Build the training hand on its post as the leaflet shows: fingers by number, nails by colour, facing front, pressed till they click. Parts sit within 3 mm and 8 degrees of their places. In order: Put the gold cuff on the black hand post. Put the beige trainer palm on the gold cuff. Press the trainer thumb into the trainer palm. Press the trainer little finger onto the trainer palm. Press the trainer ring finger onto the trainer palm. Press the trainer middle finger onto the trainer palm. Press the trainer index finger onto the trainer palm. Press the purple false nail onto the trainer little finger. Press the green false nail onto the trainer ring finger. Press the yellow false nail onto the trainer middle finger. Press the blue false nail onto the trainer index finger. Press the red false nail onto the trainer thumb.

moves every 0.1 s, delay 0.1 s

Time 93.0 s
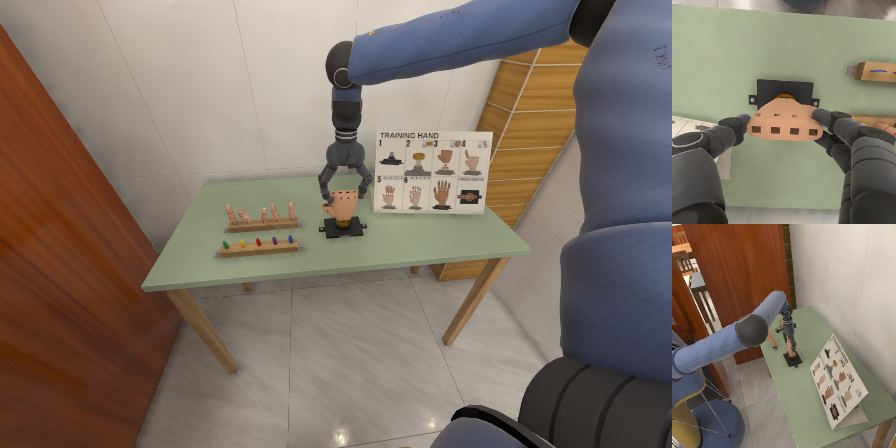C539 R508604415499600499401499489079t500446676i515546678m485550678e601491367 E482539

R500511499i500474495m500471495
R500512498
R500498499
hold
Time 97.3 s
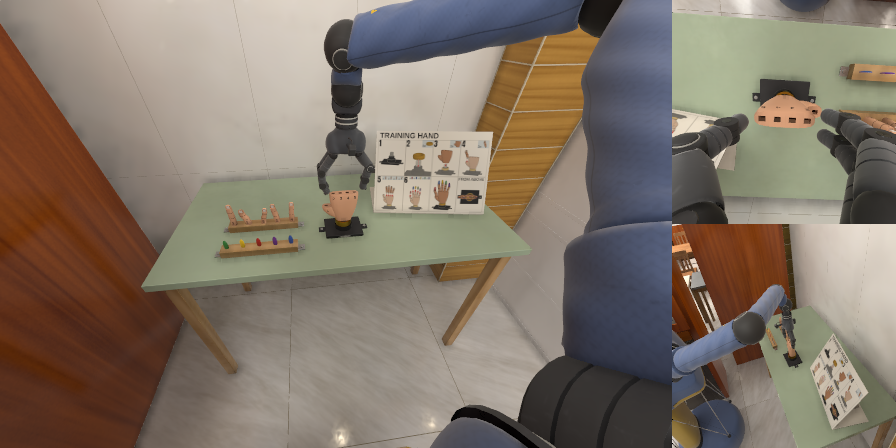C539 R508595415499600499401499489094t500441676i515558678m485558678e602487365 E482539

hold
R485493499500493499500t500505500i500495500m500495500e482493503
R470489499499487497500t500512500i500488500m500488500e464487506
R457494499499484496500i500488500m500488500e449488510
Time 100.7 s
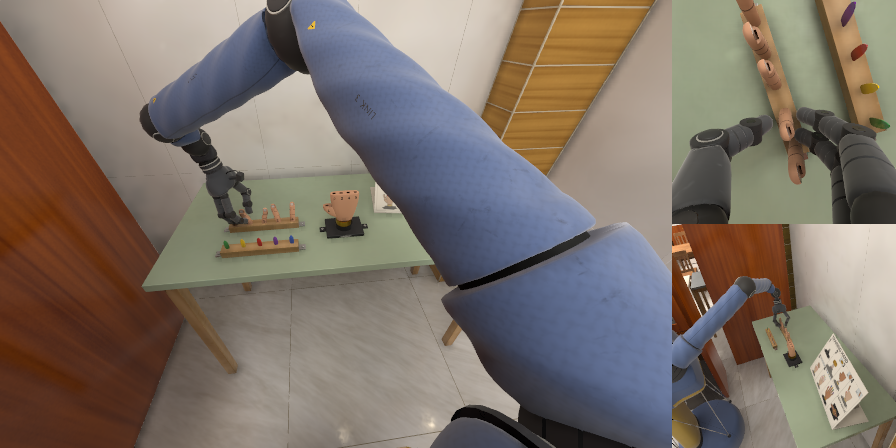C539 R422623416526597503473510404029t500474677i515525678m485525678e490499363 E482539

R504506501e500505502
R505506500t500505500i500495500m500496500e501504502
R503502499t500505500i500495500m500496500
Rt500505500i500495500m500496500
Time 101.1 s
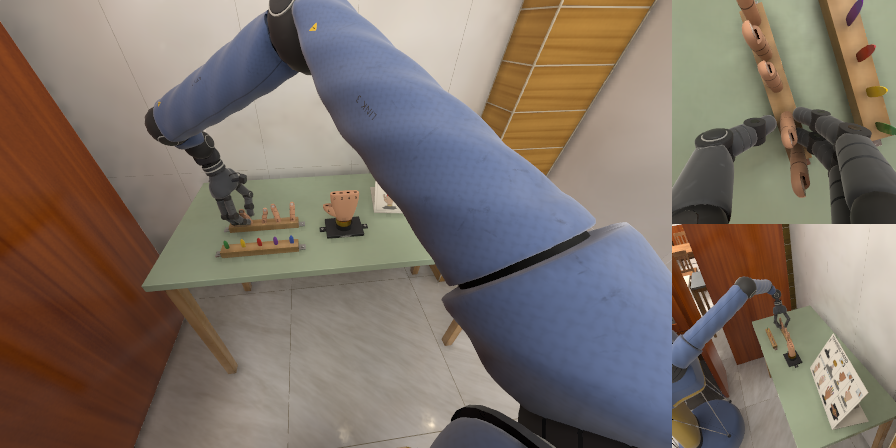C540 R424625417526597503473510404020t500479677i515520678m485521678e491499363 E482539

Rt500505500i500495500m500496500
Rt500505500i500495500m500496500
Rt500500499i500495500m500501500
Rt500506497i500496498m500495498
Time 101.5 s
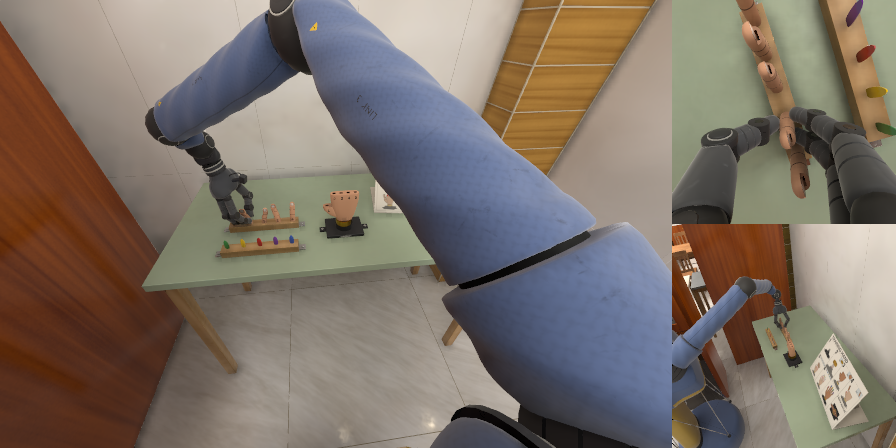C539 R424625417526597503473510404012t500483677i515516679m485519678e491499364 E482539

Rt500518492i500488494m500486494
Rt500523490i500484493m500482493
hold
hold
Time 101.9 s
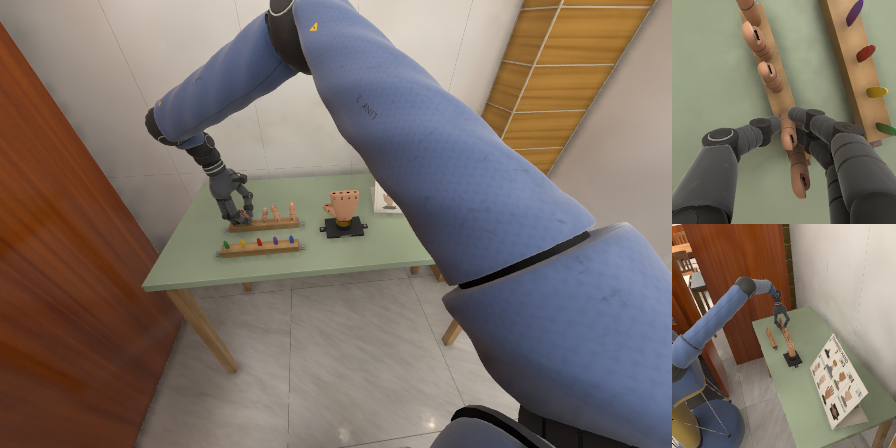C540 R424625417526597503473510404007t500486676i515514677m485518677e491499364 E482539

Ri500484493m500482493
Rt500520490m500481493
Rt500521490i500483493
Rt500521489m500481492
R500492499t500522489i500482492m500480492
R500480499t500523488
R504467499m500479491
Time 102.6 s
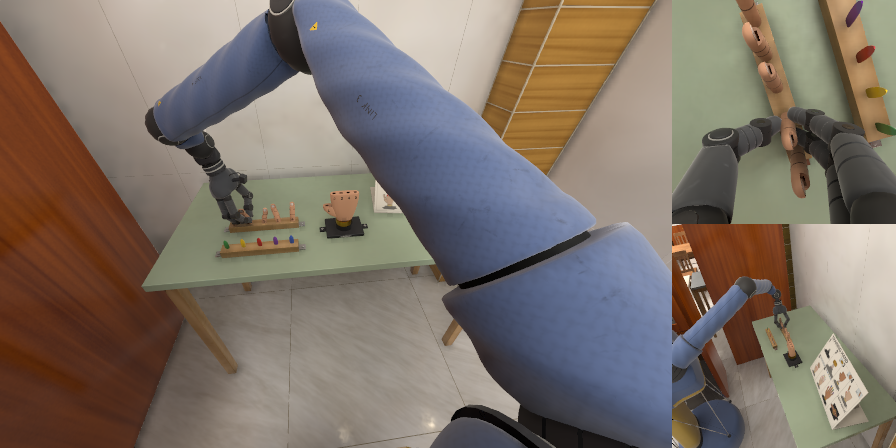C540 R424624417526597503473510404007t500486676i515514677m485518677e491499363 E482539

R512459499t500524488i500481492
R523459499t500524487i500481491m500478491
R536466498t500526486i500479490m500477490e532473500
R544475497t500527485m500476489e540476503
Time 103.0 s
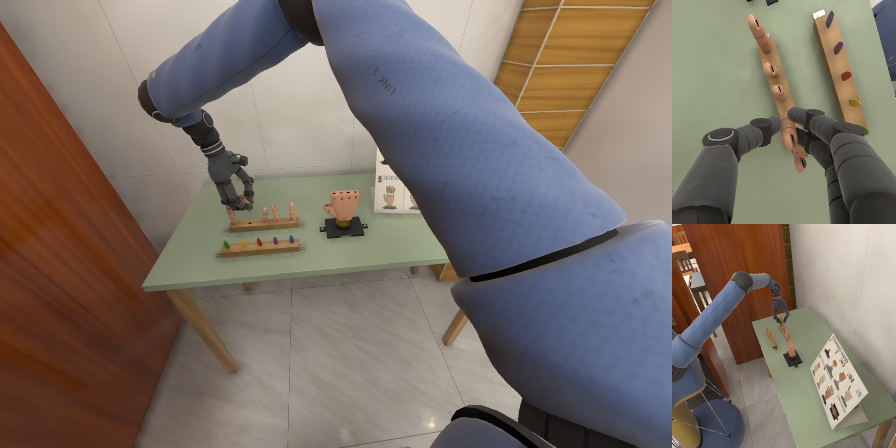C539 R429609417526597504473511404007t500486675i515513677m485518677e498488361 E482539

R549481497e544479504
R550484498e544483504
R550485498e544484503
R549485497e544486502
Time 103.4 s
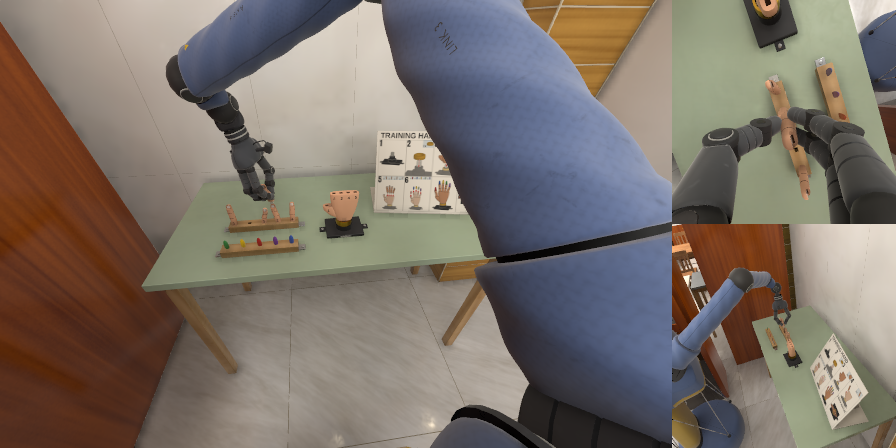C539 R450600416525597504473511404006t500487675i515513677m485518677e518477362 E482539

R550485497e544486500
R550486497e543488498
R550487497e543490497
R547494497e539494499
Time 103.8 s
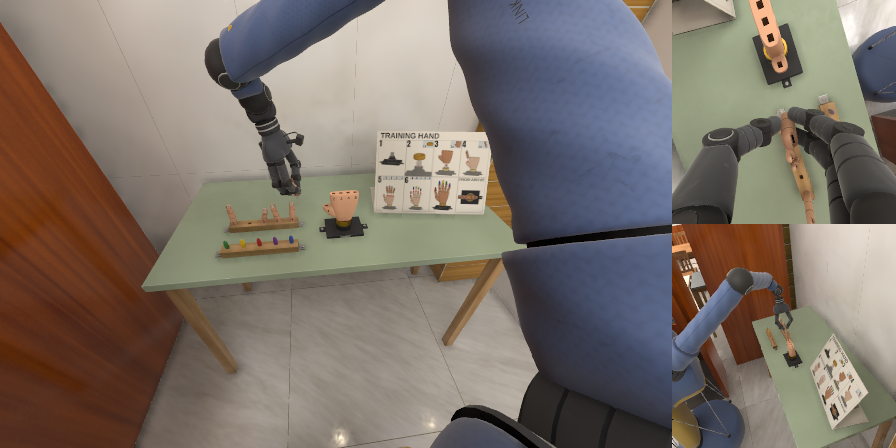C539 R472595415525597504473511404006t500487675i515513677m485518677e539470362 E482539

R542504498e534500502
R530512499e523506506
R517517500e512510508
R507515500e504510507
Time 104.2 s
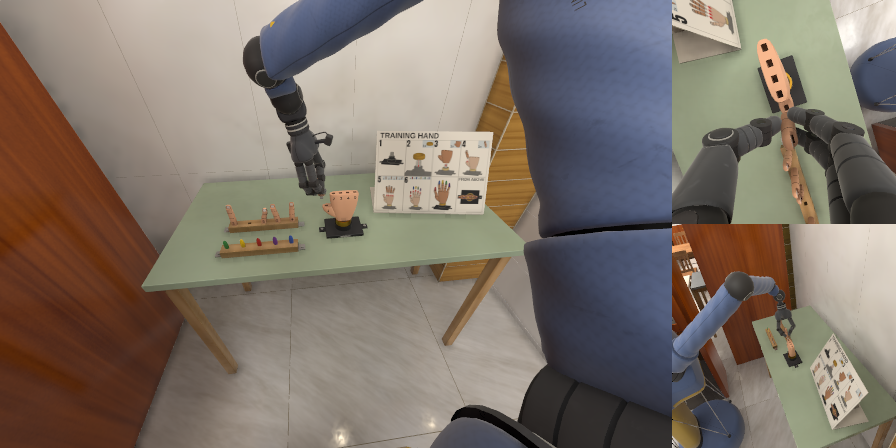C539 R489597414525597503473510404006t500487675i515513677m485518677e554469362 E482539

hold
hold
hold
R500499498
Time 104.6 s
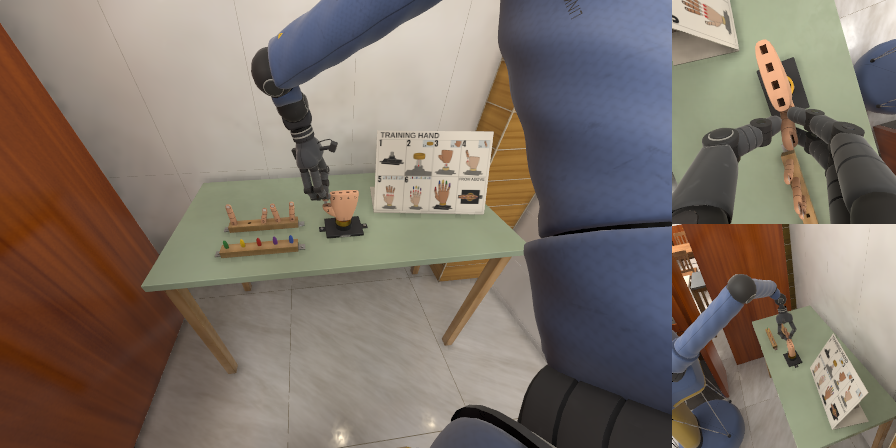C540 R491600415525597503473510404006t500487675i515513677m485518677e556470363 E482539

hold
hold
hold
R499499498
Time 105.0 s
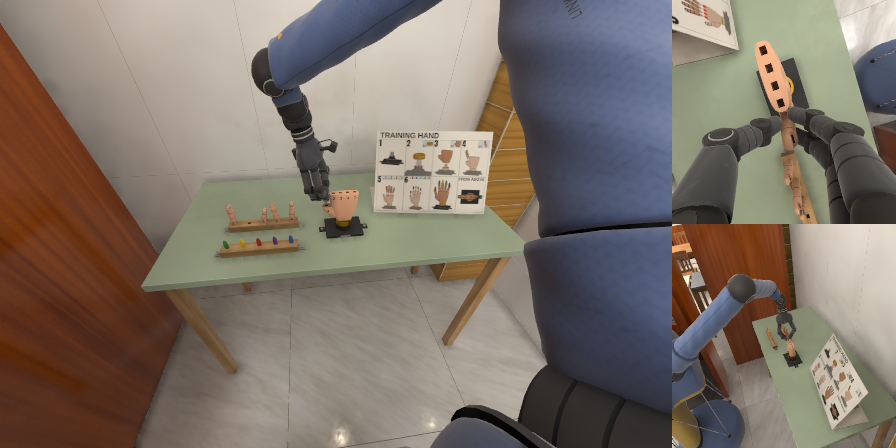C539 R491601414526597503473510404006t500487675i515513677m485518677e556470363 E482539

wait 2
R499498499
hold
R500499499500499501500t500526486i500478490m500475489
R501500499499497501500
R501500499499495501500
R501499499499496501500
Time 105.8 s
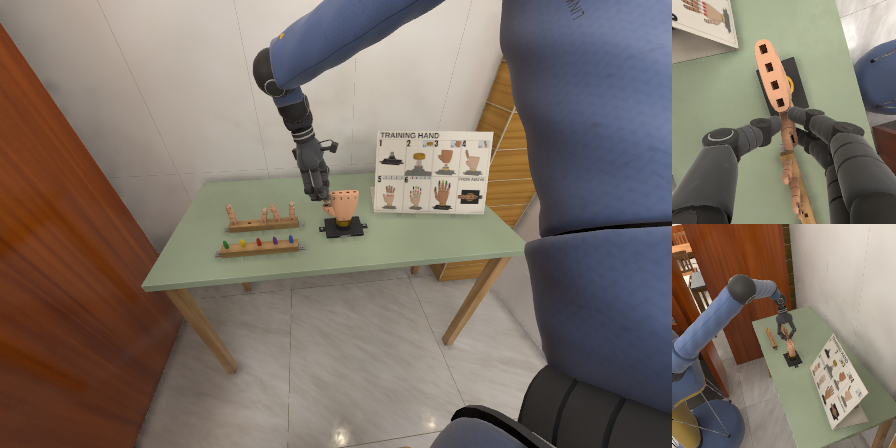C539 R492601414525597503475509404006t500487675i515513677m485517677e557471364 E482539

R501500498
R500501499500499500500
R500501499
R500502499
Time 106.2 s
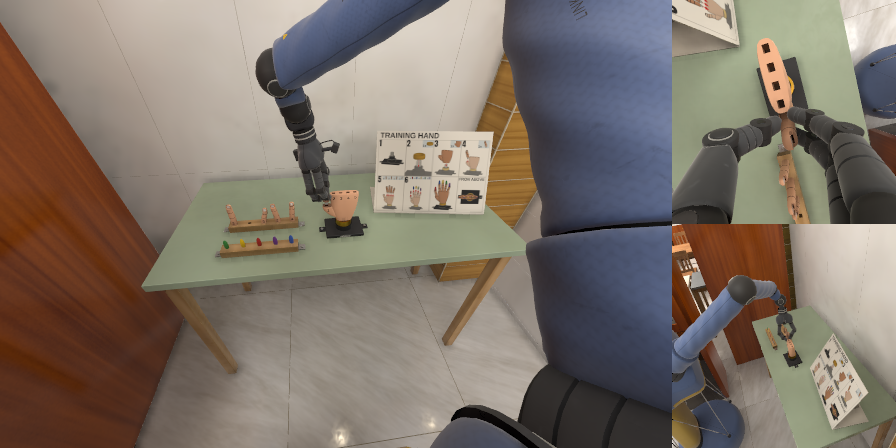C539 R492602414524597503479508403006t500487675i515513677m485517677e558471364 E482539

R500503499
R500504499
R500505499
R500505499
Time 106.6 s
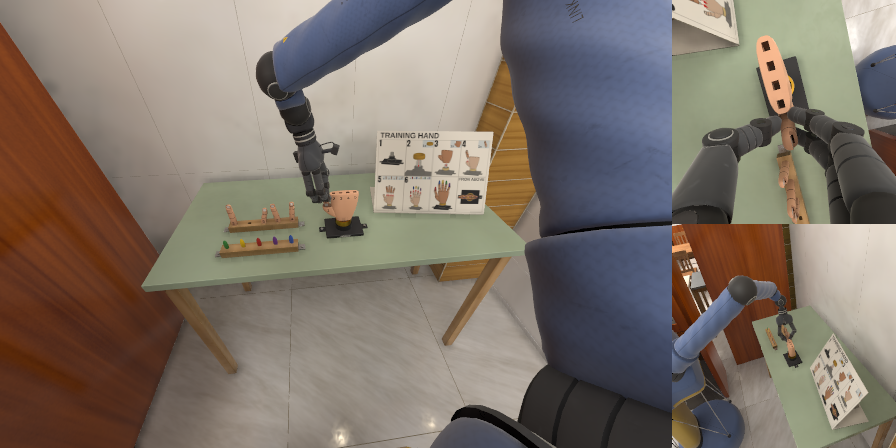C539 R492603414524597503479508403006t500487675i515513677m485517677e558472364 E482539

R500505499
R500505499
R500505499
R500505499
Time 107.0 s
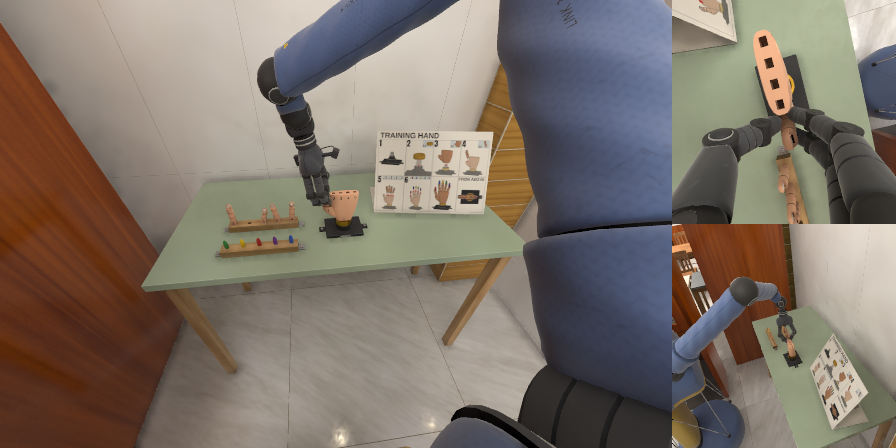C539 R492606414524597503479508403006t500487675i515513677m485517677e557473366 E482539

R500507499
R500509499
R499499499t500527485i500479490m500477490
hold
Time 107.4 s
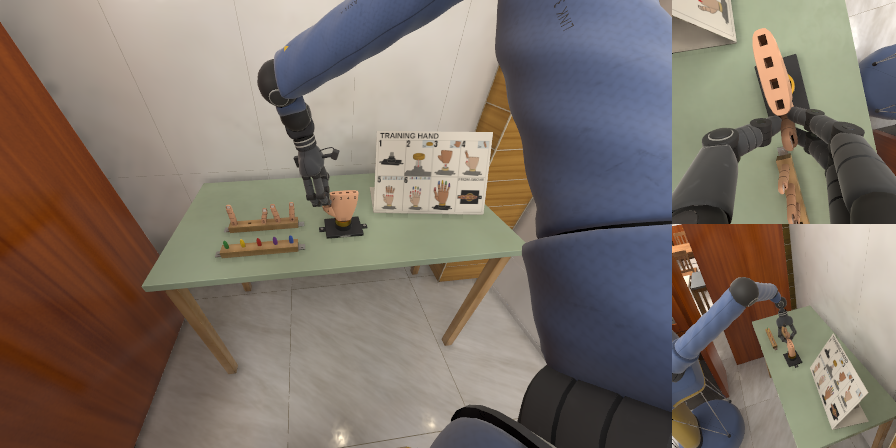C539 R492606415524597503479508403006t500487675i515513677m485517677e557474367 E482539

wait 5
R499498499
R499497499
hold
hold
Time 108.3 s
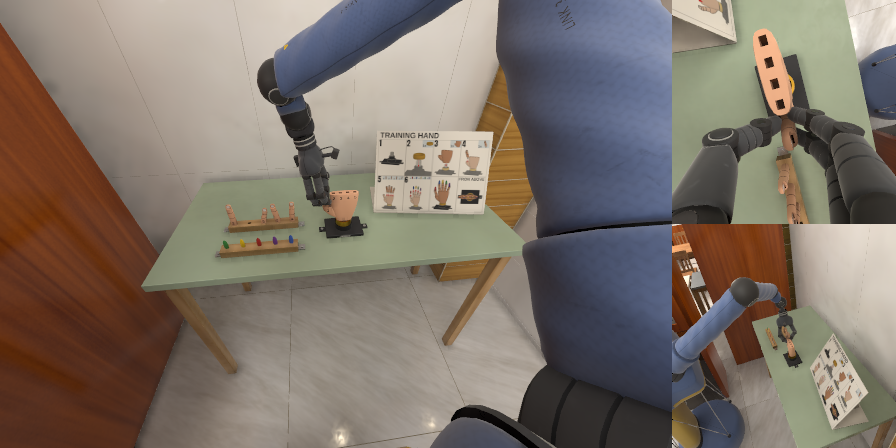C540 R492606414524597503479508403006t500487675i515513677m485517677e557473366 E482539

Rt500514494i500489496m500488496
R499498499t500501500i500499500m500499500
Rt500499500i500501500m500501500
Rt500498500i500502500m500502500
R499498499t500497499i500503499m500503499
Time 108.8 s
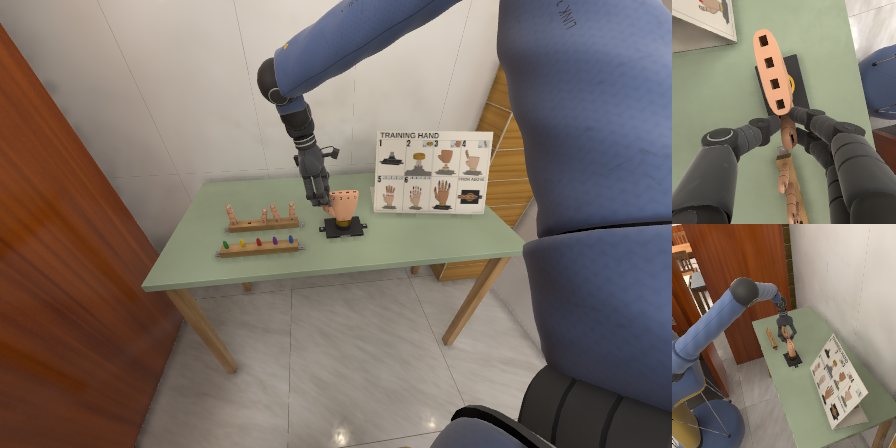C539 R492606414524597503479508403010t500485676i515515678m485519678e558473366 E482539

R499495498t500491500i500509500m500508500
R498485498t500490501i500511501m500509500
R495475498i500510501m500506500
R486469499500501502500i500504500m500499500
